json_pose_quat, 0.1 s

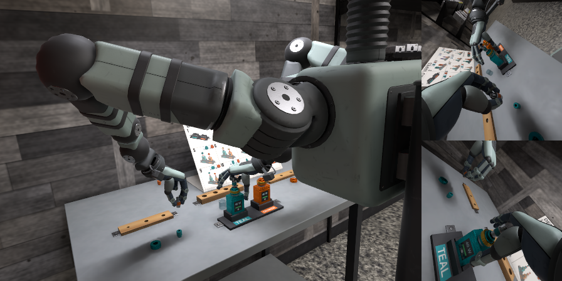R 410 63 92, 25 19 -95, 77 55 31, 78, tips 13 -6 104, 20 85 105, 6 84 105, -9 34 55. L 411 250 115, -1 -1 -100, -26 97 -1, 7, tips 13 -29 104, 20 -49 105, 5 -49 105, -9 -36 47. Base. Camera -240 497 451, 85 -48 -24, -50 -86 -7
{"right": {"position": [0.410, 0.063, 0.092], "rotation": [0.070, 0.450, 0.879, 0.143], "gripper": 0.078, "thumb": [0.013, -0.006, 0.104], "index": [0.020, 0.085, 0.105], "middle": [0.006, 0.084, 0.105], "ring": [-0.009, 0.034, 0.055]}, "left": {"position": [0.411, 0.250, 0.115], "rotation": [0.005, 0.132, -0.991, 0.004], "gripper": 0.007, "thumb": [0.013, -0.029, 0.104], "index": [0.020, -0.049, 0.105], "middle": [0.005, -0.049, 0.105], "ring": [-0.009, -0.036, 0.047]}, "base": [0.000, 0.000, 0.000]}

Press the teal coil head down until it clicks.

{"right": {"position": [0.411, 0.063, 0.089], "thumb": [0.013, -0.005, 0.104], "middle": [0.005, 0.084, 0.105]}, "left": {"gripper": 0.000, "thumb": [0.014, -0.038, 0.101], "index": [0.019, -0.045, 0.103], "middle": [0.006, -0.045, 0.103]}}
